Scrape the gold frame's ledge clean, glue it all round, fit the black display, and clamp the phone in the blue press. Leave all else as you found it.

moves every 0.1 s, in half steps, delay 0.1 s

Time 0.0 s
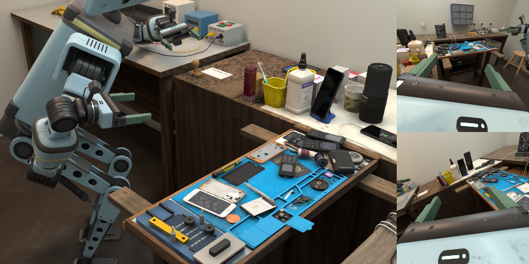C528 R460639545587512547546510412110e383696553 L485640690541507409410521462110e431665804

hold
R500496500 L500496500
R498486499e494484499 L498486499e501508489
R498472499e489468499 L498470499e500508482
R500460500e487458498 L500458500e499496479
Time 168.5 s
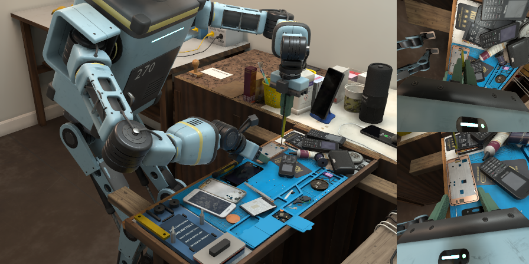C528 R546691565555564554570500429066e459638487 L568665584498600501570502429006e569614661

L497514510
L486514520
L478514527
L474514530
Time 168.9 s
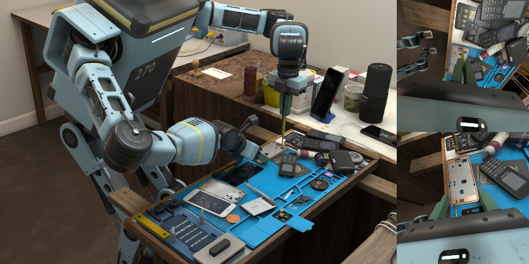C528 R546691565555564554570500429066e459638487 L566665586501600498570498429006e569615663

L482514523
L493514510
L508514497
L518514486
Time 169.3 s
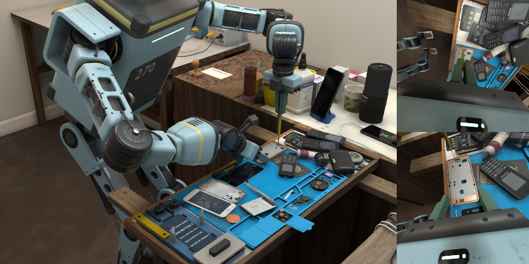C528 R546691565555564554570500429066e459638487 L564665588501600498570498429006e569615666

L526514479
L528514476
L521514484
L510514494
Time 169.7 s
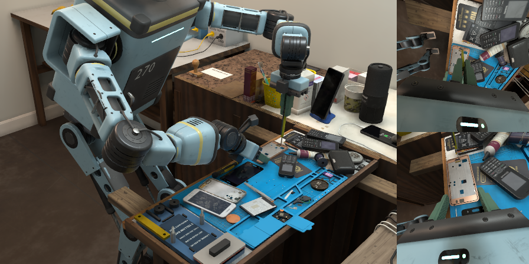C528 R546691565555564554570500429066e459638487 L568665585498600502570502429006e569615661

L496514507
L487514518e500500527
L478514527
L474514530
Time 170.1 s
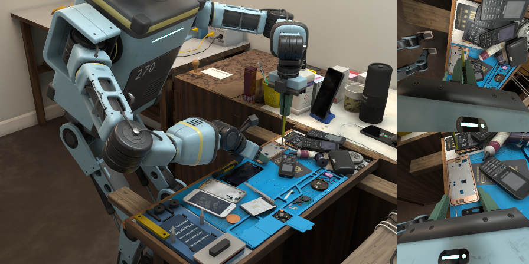C528 R546691565555564554570500429066e459638487 L566665586501600498570498429006e569615663

L481514522
L493514510
L506514496
L518514486
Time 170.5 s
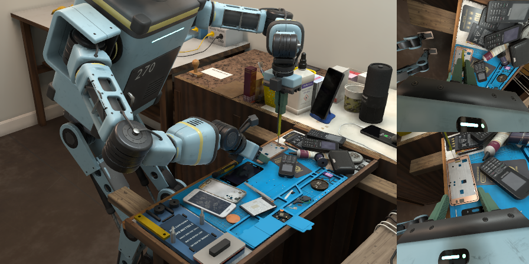C528 R546691565555564554570500429066e459638487 L564665589501600498570498429006e569615666

L526514479
L528514476
L520514483
L510514494
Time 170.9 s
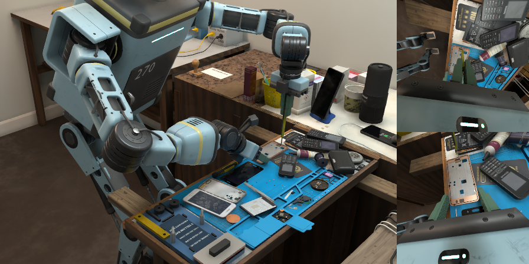C528 R546691565555564554570500429066e459638487 L568665585498600502570502429006e569614661

L496514509
L484514519
L478514527
L474514530
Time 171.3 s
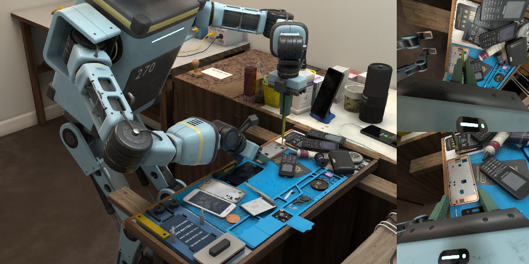C528 R546691565555564554570500429066e459638487 L566665586502600498570498429006e569615663

L483514521
hold
hold
hold
